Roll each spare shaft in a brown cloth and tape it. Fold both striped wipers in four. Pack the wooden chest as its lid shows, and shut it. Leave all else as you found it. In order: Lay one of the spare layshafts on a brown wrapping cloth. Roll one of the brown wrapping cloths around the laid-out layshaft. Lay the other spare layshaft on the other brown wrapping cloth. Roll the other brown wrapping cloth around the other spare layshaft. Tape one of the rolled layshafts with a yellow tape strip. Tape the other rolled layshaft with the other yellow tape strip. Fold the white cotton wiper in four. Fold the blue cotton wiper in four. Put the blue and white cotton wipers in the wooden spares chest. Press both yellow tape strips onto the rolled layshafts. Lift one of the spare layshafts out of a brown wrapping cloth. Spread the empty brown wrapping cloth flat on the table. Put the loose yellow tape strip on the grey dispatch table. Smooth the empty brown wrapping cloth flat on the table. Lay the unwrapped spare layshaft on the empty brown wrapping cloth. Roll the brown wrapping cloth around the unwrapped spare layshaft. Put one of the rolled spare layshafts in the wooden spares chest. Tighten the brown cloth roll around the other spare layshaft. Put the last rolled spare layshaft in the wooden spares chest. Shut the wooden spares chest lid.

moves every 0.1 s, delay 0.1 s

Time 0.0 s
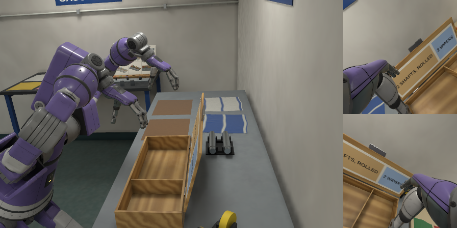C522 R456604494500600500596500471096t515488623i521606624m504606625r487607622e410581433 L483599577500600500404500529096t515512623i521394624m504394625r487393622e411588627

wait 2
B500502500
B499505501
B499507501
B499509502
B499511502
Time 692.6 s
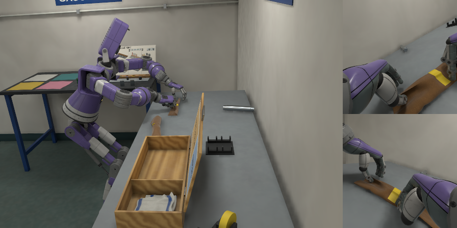C522 R488690756525588540596471505000t521545580i517548625m506544574r490540566e422640667 L504687785518596477407524527030t515476624i521431625m504431625r488430622e440634872

L499500493
hold
hold
hold
L499500501
L498499502
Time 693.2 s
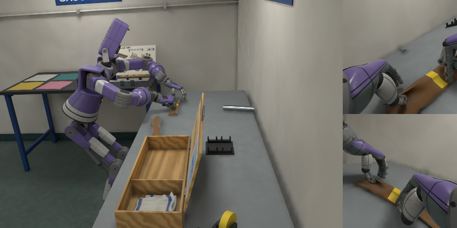C522 R488690756525588540596471505000t521545580i517548625m506544574r490540566e422640667 L504687783518596477407524527030t515476624i521431625m504431625r488430622e442634870

L496497503
L496495505e497494505
L496495507
L496495509
L497495510
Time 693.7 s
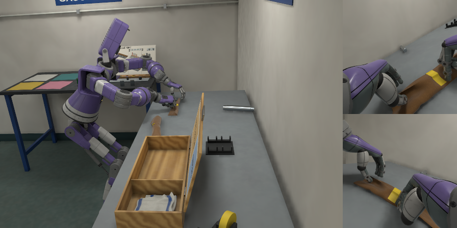C522 R488690756525588540596471505000t521545580i517548625m506544574r490540566e422641667 L501685786518596477407524527030t515476624i521431625m504431625r488430622e440633873

Ri500499499 L499495510
L499496511
L500497511
Ri500498499 L500498510
Ri501496499 L501498509
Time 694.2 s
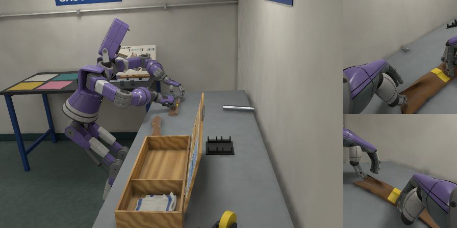C522 R488690756525588540596471505000t521545580i517548624m506544574r490540566e422641667 L501683791518596476407524527030t515476624i521431625m504431625r488430622e436632876

Ri501495498 L501499507
Ri501494498 L501500505
Ri501495498
R499501500i501496498
Ri501497498 L500500500
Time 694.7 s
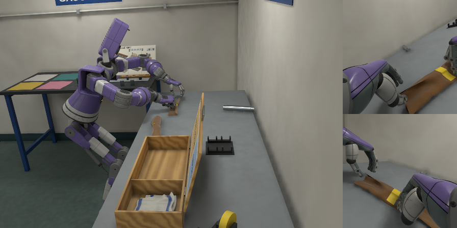C522 R488690756525588540596471505000t521545580i518542622m506544574r490540566e422641667 L501682794518596477407524527030t515476624i521431625m504431625r488430622e434631878

Ri500498499
hold
Ri500499500
L502501501
L503502502
L504504503
L505504503
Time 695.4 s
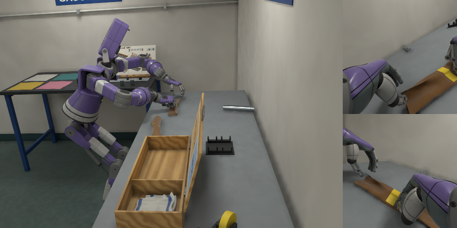C522 R488690756524588540596471505000t521545580i519540621m506544574r490540566e422641667 L501683794518596477407524527030t515476624i521431625m504431625r488430622e434631878

Ri499500500 L506503502
Ri499501500 L507502501
L507501500
L507500499
L507500498
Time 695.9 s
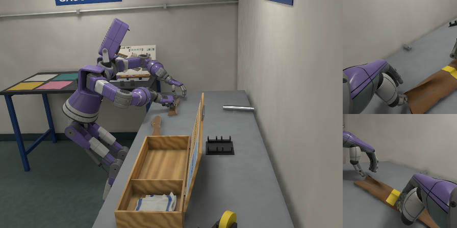C522 R488690756524588540596471505000t521545580i519540621m506544574r490540566e422641667 L504684795518596477407524527030t515476624i521431625m504431625r488430622e435632878

L507500499
L506500498e504496496
L507500498
L506500497
L505502496
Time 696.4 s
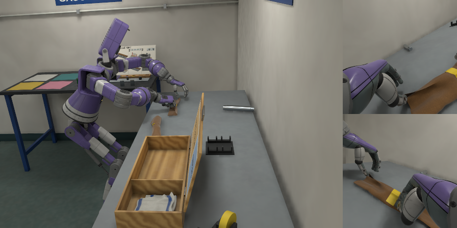C522 R488690756524588540596471505000t521545580i519540621m506544574r490540566e422641667 L508684795518596477407524527030t515476624i521431625m504431625r488430622e437631876

Ri500499500 L503502495
L502502494
L501502496
L500501498
hold
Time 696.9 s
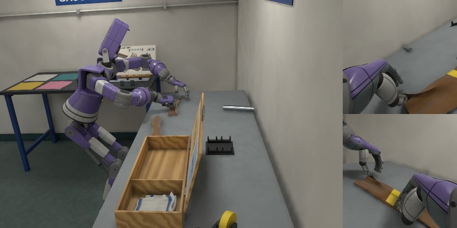C522 R488690756524588540596471505000t521544580i519540621m506544574r490540566e422641667 L509685792518596477407524527030t515476624i521431625m504431625r488430622e439631874

Ri500501500
hold
Ri499501500 L500501498
L500503495
L500504492
L499503492
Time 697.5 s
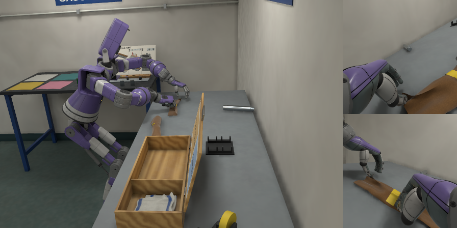C522 R488690756524588540596471505000t521544580i519540621m506544574r490540566e422641667 L509685791518596477407524527030t515476624i521431625m504431625r488430622e439632873

L498502493
L498501492
Ri500499500 L499500492
L499500492
L498500492
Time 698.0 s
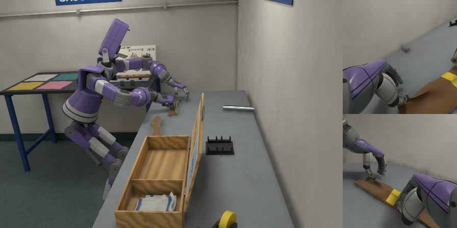C522 R488690756524588540596471505000t521544580i519540621m506544574r490540566e422641667 L509686787518596477407524527030t515476624i521431625m504431625r488430622e441633871

L498500491
L498500491
Ri500501500 L498501492
L498501492
Ri499501500 L498500492
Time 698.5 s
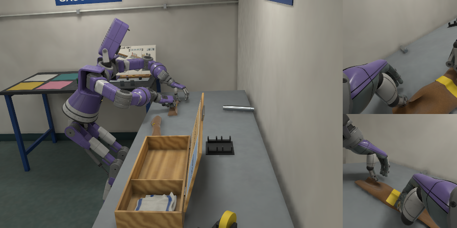C522 R488690756524588540596471505000t521544580i519540621m506544574r490540566e422641667 L508686783518596477407524527030t515476624i521431625m504431625r488430622e444634867

L498500492
L498500493
L498500495
L499500497
L500500499e501496499
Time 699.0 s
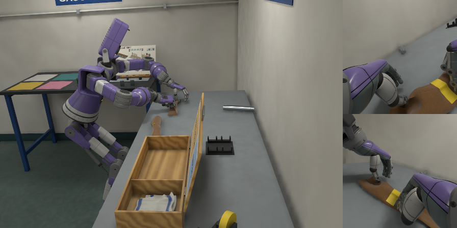C522 R488690756524588540596471505000t521544580i519540621m506544574r490540566e422641667 L507686779518596477407524527030t515476624i521431625m504431625r488430622e445634866

Ri500499500
hold
hold
L501500502
L502500506
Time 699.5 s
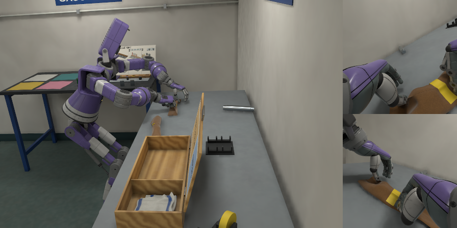C522 R488690756524588540596471505000t521544580i519540621m506544574r490540566e422641667 L507686779518596477407524527030t515476624i521431625m504431625r488430622e445633865

Ri500501500 L502500508
L502500509
Ri499501500 L502500509
L502500509
L501500508
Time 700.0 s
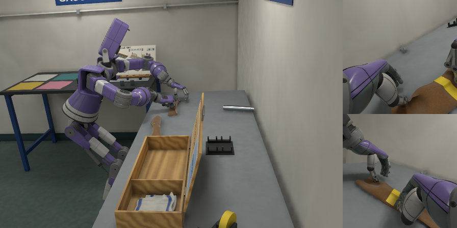C522 R488690756524588540596471505000t521544580i519540621m506544574r490540566e422641667 L508686783518596477407524527030t515476624i521431625m504431625r488430622e443633869

L501500508
L501500509
Ri500499500 L502500509
L501500506
hold
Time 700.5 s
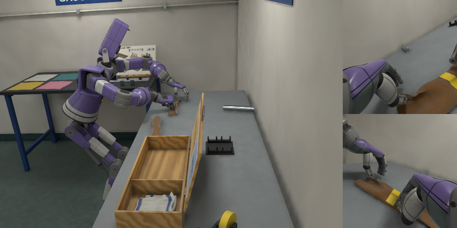C522 R488690756524588540596471505000t521544580i519540621m506544574r490540566e422641667 L508686787518596477407524527030t515476624i521431625m504431625r488430622e441633871

L500500500
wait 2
Ri500501500 L500500500501500501500
L500501500502500502500
Ri499501500 L501502500504499504500
L502504500506499505500
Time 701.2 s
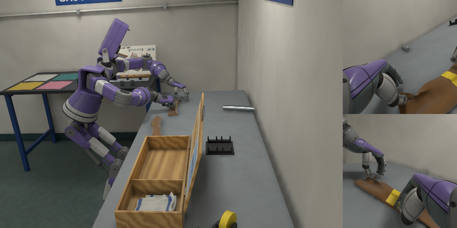C522 R488690756524588540596471505000t521544580i519540621m506544574r490540566e422641667 L508686788516596478406522527030t515476624i521431625m504431625r488430622e442632870

L502504500507499507500
L501504500508499508500
L501504500508498508500e510489485
Ri500499500 L502504499508498508500e510490484
L502504499506498506500e508494487
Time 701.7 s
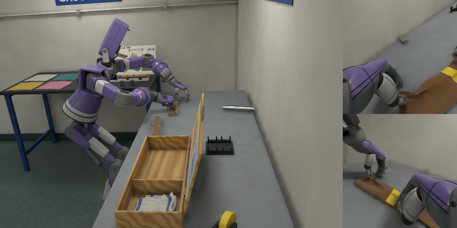C522 R488690756524588540596471505000t521544580i519541621m506544574r490540566e422641667 L508688789505599489404507527030t515476624i521431625m504431625r488430622e446629865

L501503499504499504500e505496491
L500501500502499503500
hold
L500501500
Ri500501500
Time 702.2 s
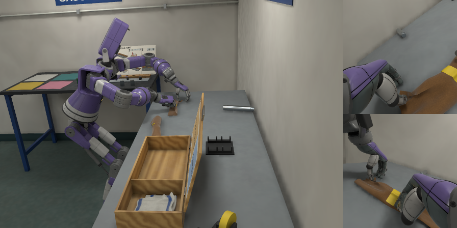C522 R488690756524588540596471505000t521544580i519540621m506544574r490540566e422640667 L509689788497600495403498525030t515476624i521431625m504431625r488430622e448626861

Lt500499500i500501500r500501500
Lt500495500i500505500m500504500r500506500
L499500501
L497500501t500495500i500505500m500504500r500506500
L497500501t500496500i500505500m500504500r500506500
L497500501t500496500i500505500m500504500r500506500
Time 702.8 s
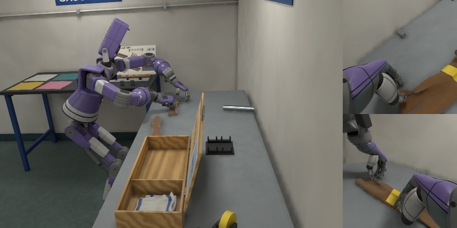C522 R488690756524588540596471505000t521544580i519540621m506544574r490540566e422640667 L508689789497600495403498525020t515471624i521436625m504435625r488437622e448626862

Ri500499500 L497500501t500496500i500505500m500504500r500506500
L497500501t500496500i500506500m500504500r500506500
L497500500t500496500i500506500m500504500r500506500
L497500500t500496500i500506500m500504500r500506500
L497500501t500495500i500506500m500504500r500506499
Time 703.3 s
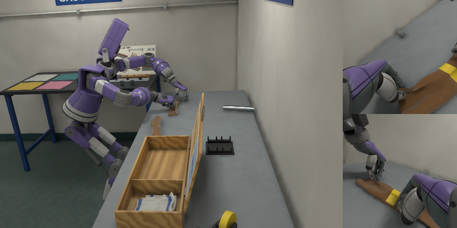C522 R488690756524588540596471505000t521544580i519540621m506544574r490540566e422640667 L506689789497600495403498525008t515465624i521444626m504440625r488445622e447626863

Lt500495500i500506499m500504500r500506499
L498500501t500495500i500507498m500504500
Ri499501500 L498500501t500495500m500505500
Lt500493499i500504499m500505500
Lt500492499m500505500
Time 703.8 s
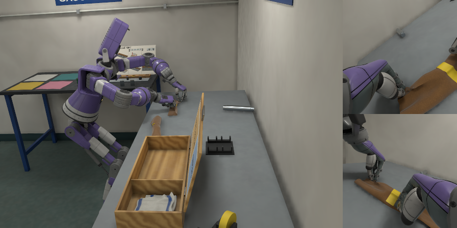C522 R488690756524588540596471505000t521544580i519540621m506544574r490540566e422640667 L505689789497600495403498525000t515461625i521450625m504447625r488453621e447627863

Lm500505500
Lt501491497i499505499m500502499
L500499499t503478491i498512495m500506496
L501496499t504467484i497518491m501509494
L502494498t505467484i498520491
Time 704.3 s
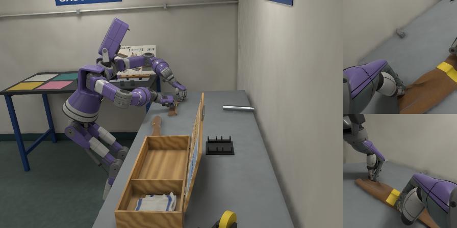C522 R488690756524588540596471505000t521544580i519540621m506544574r490540566e422640667 L505689789497600495403498525000t514457625i521450625m503449626r488453621e447626863

Ri500499500 L502493498m501510495
L502493498
L502492498
L502493498
hold
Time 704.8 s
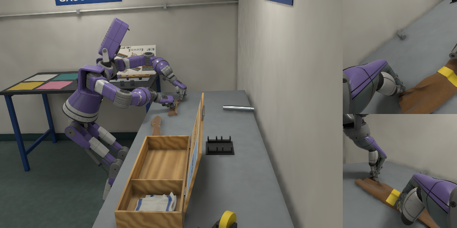C522 R488690756524588540596471505000t521544580i519540621m506544574r490540566e422640667 L506685788497600495403498525000t512452623i521452625m502451625r488453621e447625863

Ri499500500 Lt507473486
Ri499501500
Li498518491
hold
Ri499501501
Lt503506501i500498500m502499500r500496500
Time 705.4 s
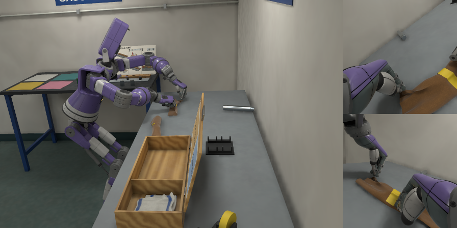C522 R488690756524588540596471505000t521544580i519540621m506544574r490540566e422640667 L506685788497600495403498525000t512451623i521452625m502451625r488453621e447625862

Ri499501500
Ri500499499 Lt503505501
Lt504484493i498512495m501506497
Lt503485493i499511495m500505497
Lt502495498i499506498m500502499
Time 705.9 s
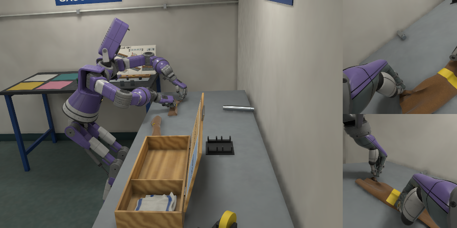C522 R488690756524588540596471505000t521544580i519541621m506544574r490540566e422640667 L506685788497600495403498525000t513452622i522449625m504450625r488449621e447625862

L499498501501500501500t501503501i500501500m499500500
Ri500499500 L498495501501499503500t501503500
L498493501501499504500
L498493500501499504500t501502500m500499500
L498494501501499504500t501500500
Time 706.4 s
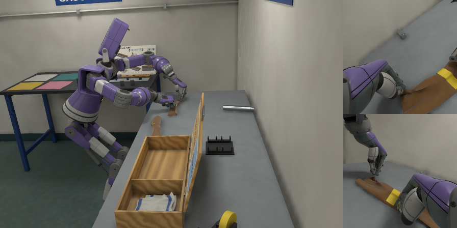C522 R488690756524588540596471505000t521544580i518541622m506544574r490540566e422640667 L505683789493600496403494524000t513454622i522449626m503450626r488449621e448624862

L499494501501498504500t501500500i500501500m500499500
Ri499500500
hold
Ri499501500 L500500500t500501500
Li500501500
Ri499502501 Li500499500
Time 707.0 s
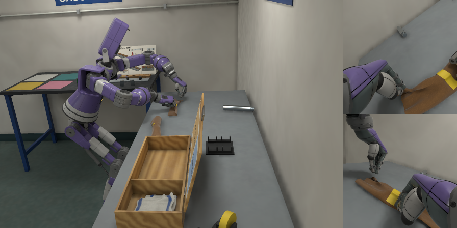C522 R488690756524588540596471505000t521544580i518541622m506544574r490540566e422640667 L505681789489599497403490522000t513454622i522449626m503449625r488449621e448622861

L500500500t500506501i501492502m500501499r500501500
Ri499502501 Lt499522504i502475504m501509486r502509492
Ri499503500 Lt497538504i500458502m503511467r503517472
Lt496548500i497454497m499506457r502513454
Lt501540496i495470495m500496466r501502458
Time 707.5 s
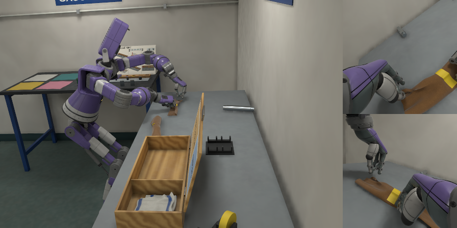C522 R488690756524588540596471505000t521544580i518544623m506544574r490540566e422640667 L504681789489599497403490522026t511482626i524420629m504460601r490464602e448622861

Ri499502500 Lt503524496i496481495m500494482
Li496492497m501498494
Ri499503500 Lt502503499i497496498m501500498r500498497
Ri499504501 Lt501494501i497507502r500498497
L500501500t501488502i498511502
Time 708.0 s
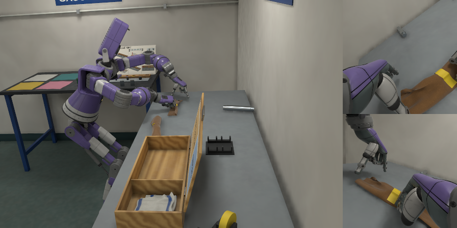C522 R488690756524588540596471505000t521544580i518544623m506544574r490540566e422640667 L504681789489599497403490522072t514513622i517396624m505456575r490461568e448622861

Ri498505501 L499502500t501483502i499511501
Ri498505501 L499502501t501486501i500508500m501501500
Ri498506501 L498502501t500488500i499503499
L498502501t500488500i499506499
Ri498506502 Lt500487500i499508499m500500499
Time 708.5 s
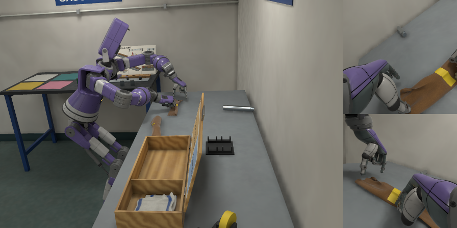C522 R488690756524588540596471505000t521544580i518546624m506544574r490540566e422640667 L504682789489599497403490522044t515493624i515409626m506456575r490460566e448622862

Ri498507502 Lt500489500i500508499
L500501500t500491500i500510500
Lt500492500i500512500
Lt500492500i500512500
Lt500498500
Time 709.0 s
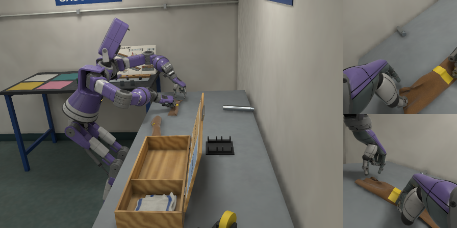C522 R488690756524588540596471505000t521544580i517549625m506544574r490540566e422640667 L504682789489599497403490522023t515478625i515423626m506456574r490460566e448623862

Ri498503501 Lt500497500i500506500
Li500503499
Ri499502500 Lt501490498i501509498m500500499r500500498
Ri499501500 L500500499500501500500t500499500i500501500r499500500
Ri499500500 L500501498500502499500t500497499i500502500m500500501
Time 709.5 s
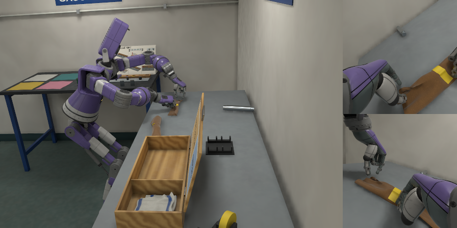C522 R488690756524588540596471505000t521544580i517550625m506544574r490540566e422640667 L504682789489599497403490522012t515472624i515434625m506456574r490460566e448623862

L499502497500502498500t500504501i499498501r500500501
Ri499498499 L499504496499503497500
L500505495499504496500
L501506496499504496500t500501500
Ri500497499 L501507496498504496500e499501502
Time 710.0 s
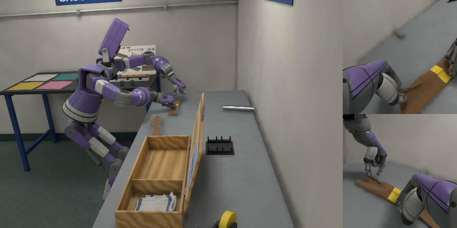C522 R488690756525588540596471505000t521544580i517550625m506544574r490540566e422640667 L504684788494600497404495527012t515473625i515433625m506456574r490460566e448624862

Ri500496499 L502508497498504496500e499502502
Ri500495498 L503508498499503497500
Ri500496498 L504507499
L504507498
Ri500498499 L504506498
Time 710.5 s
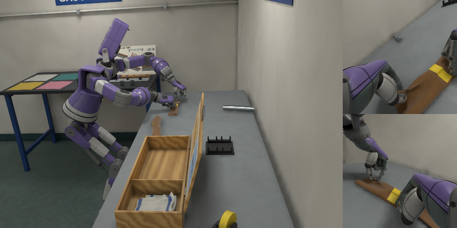C522 R488690756525588540596471505000t521544580i518546623m506544574r490540566e422640667 L505687786498600495405500532013t515473624i515433625m506456574r490460566e447625862

L504505499
Ri500496499 L503503499
Ri500496498
Ri501495498 L501500500
Ri501496498
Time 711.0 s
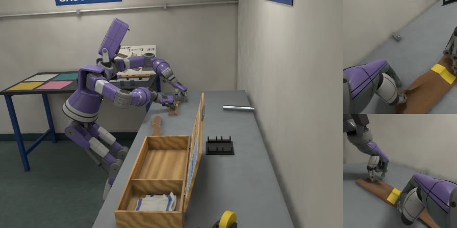C522 R488690756525588540596471505000t521544580i518543623m506544574r490540566e422640667 L506689786498600495405500532013t515473624i515433625m506456574r490460566e448627861

Ri501496498
hold
Lt500495500i500505500
Ri500499500 L498500501
L497500501t500495500i501505500
Ri499502501 L496500501t500495500i501505500
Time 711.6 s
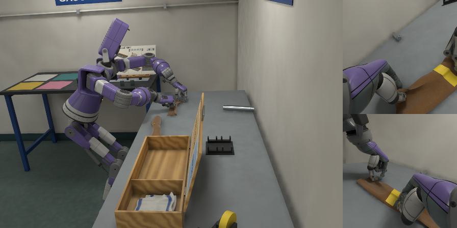C522 R488690756524588540596471505000t521544580i519539621m506544574r490540566e422640667 L506689786498600495405500531006t515468624i515438625m506456574r490460566e448627862

Ri499501500 L496500501t500495500i501505500
Ri499501500 L497500501t500495500i500505500
Ri499502501 L497500501t500495500i500505500
L497500501t500495500i501505500
Ri499502501 L497500501t500495500i501506500
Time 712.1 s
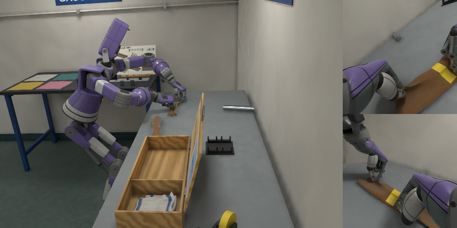C522 R488690756524588540596471505000t521544580i519540621m506544574r490540566e422640667 L504689787498600495405500532000t515461625i516445626m506456575r490460566e447627863

Ri499502501 Lt500495500i501506499
Ri499502501 Lt500493500i501506499
Li501507498
Ri499502501 Lt500493498
Ri499502501 Lt502479492i503520492m500500498r500500498
